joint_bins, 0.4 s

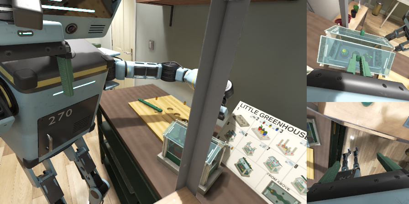R joints 152 46 -84 103 -52 115 -112, 367 -228 466, 0 0 -100, 0 -100 0, 110. L joints 108 48 -88 63 -48 89 -91, 563 291 190, -17 -67 -72, -97 25 0, 13. Torso joints 446. Base. Camera 657 -350 600, -43 79 -44, 86 50 7

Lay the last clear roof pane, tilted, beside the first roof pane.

128 128 128 128 128 128 128 255 128 128 128 128 128 128 128 61 128 128 128 128
